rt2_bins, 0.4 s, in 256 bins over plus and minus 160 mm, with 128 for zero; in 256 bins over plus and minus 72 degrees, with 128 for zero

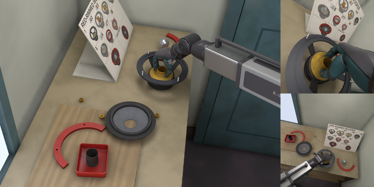R 677 -324 66, -2 -3 -100, 90 -43 0, 44, tips 15 17 122, 24 76 123, 7 76 124, -8 29 64, -17 31 56. Base. Camera 383 818 1059, 23 -68 -70, -92 -37 7

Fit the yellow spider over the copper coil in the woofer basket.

0 128 128 128 128 128 128 124 128 126 128 128 131 128 128 129 128 128 128 127 128 128 128 128 128 128
